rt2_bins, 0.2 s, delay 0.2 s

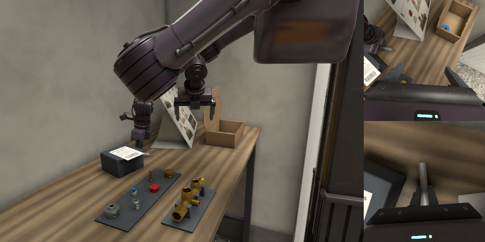R 603 -165 856, 18 2 -98, 14 -99 0, 17. L 339 -125 1047, 15 -49 -86, -96 -29 0, 110. Base. Camera 113 692 1276, 31 -91 -28, -95 -31 -2

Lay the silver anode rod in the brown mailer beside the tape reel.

0 128 128 128 128 128 128 254 128 128 128 128 128 128 0 128 128 128
